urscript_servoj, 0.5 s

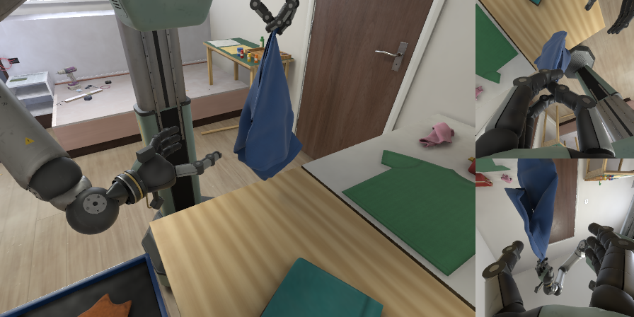R joints 64 50 -111 74 7 80 -37, 465 -157 273, -29 96 -1, -96 -29 -1, 105, tips 0 -62 145, 23 61 147, 0 60 147, -23 60 147. L joints 145 11 -129 108 -48 43 -130, 478 49 504, 1 0 -100, -71 -70 -1, 0, tips 0 -3 140, 23 4 141, 0 -17 149, -23 4 142. Torso joints 923. Base. Camera 910 -364 594, -65 48 -59, 60 80 0
servoj([1.1167, 0.8696, -1.9402, 1.2864, 0.1305, 1.3995, -0.6532]) # right
rq_move(42) # right
set_thumb([0.000, -0.062, 0.145]) # right
set_index([0.023, 0.061, 0.147]) # right
set_middle([0.000, 0.060, 0.147]) # right
set_ring([-0.023, 0.060, 0.147]) # right
servoj([2.5314, 0.1873, -2.2542, 1.8928, -0.8386, 0.7463, -2.2736]) # left
rq_move(255) # left
set_thumb([0.000, -0.003, 0.140]) # left
set_index([0.023, 0.004, 0.141]) # left
set_middle([0.000, -0.017, 0.149]) # left
set_ring([-0.023, 0.004, 0.142]) # left
set_torso([0.923])
set_base([0.000, 0.000, 0.0000])

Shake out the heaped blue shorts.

set_thumb([0.000, -0.063, 0.145]) # right
set_middle([0.000, 0.061, 0.147]) # right
set_ring([-0.023, 0.061, 0.147]) # right
servoj([2.5324, 0.1875, -2.2544, 1.8927, -0.8388, 0.7471, -2.2743]) # left
set_thumb([0.000, -0.014, 0.134]) # left
set_index([0.023, 0.003, 0.141]) # left
set_middle([0.000, 0.006, 0.140]) # left
